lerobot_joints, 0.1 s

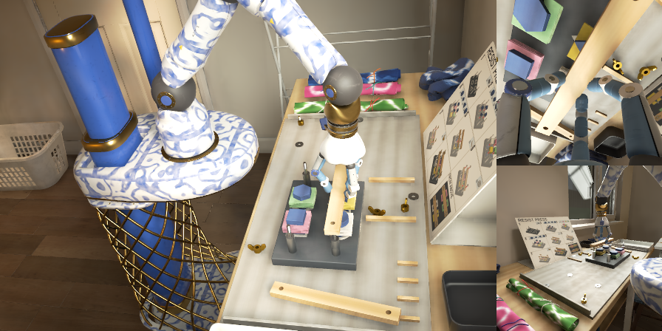R joints 1 34 -29 99 17 55 -36, 483 -182 119, -7 0 -100, 100 -1 -7, 28, tips 0 -28 146, 13 13 143, -14 13 143. Torso joints 521. Base. Camera 604 -1027 830, -29 76 -58, 96 23 -18
{"j1.pos": 0.7, "j2.pos": 34.3, "j3.pos": -29.1, "j4.pos": 98.8, "j5.pos": 17.2, "j6.pos": 55.3, "j7.pos": -35.8, "grip.pos": 19, "thumb_x.pos": 0.0, "thumb_y.pos": -28.2, "thumb_z.pos": 146.3, "index_x.pos": 13.3, "index_y.pos": 12.6, "index_z.pos": 143.4, "middle_x.pos": -14.1, "middle_y.pos": 12.5, "middle_z.pos": 143.3, "t1.pos": 520.8, "forward.pos": 0.0, "left.pos": 0.0, "turn_left.pos": 0.0}

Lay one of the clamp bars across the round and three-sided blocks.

{"j1.pos": 1.0, "j2.pos": 35.1, "j3.pos": -28.7, "j4.pos": 99.2, "j5.pos": 17.6, "j6.pos": 54.1, "j7.pos": -36.1, "grip.pos": 9, "thumb_x.pos": 0.0, "thumb_y.pos": -13.2, "thumb_z.pos": 141.0, "index_x.pos": 9.3, "index_y.pos": 2.6, "index_z.pos": 140.4, "middle_x.pos": -9.1, "middle_y.pos": 3.5, "middle_z.pos": 140.3, "t1.pos": 520.7, "forward.pos": -0.2, "left.pos": -0.1, "turn_left.pos": 0.0}
